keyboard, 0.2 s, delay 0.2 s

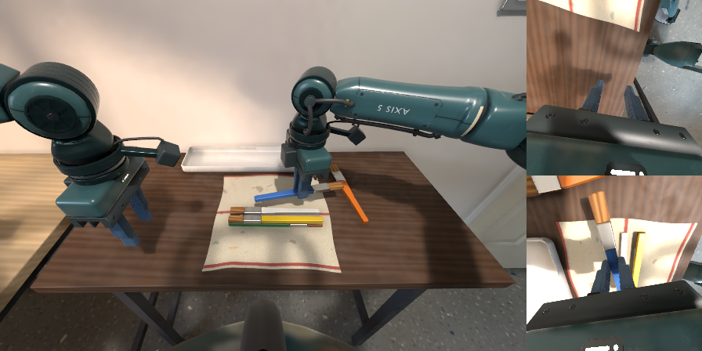R 81 333 338, 1 100 -1, 22 -1 -98, 16. L -204 297 215, 0 100 0, -2 0 -100, 38. Base. Head 0 41. Camera 391, 0 66 75, 100 0 0

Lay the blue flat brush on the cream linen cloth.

R> a15 s5 e3 x16
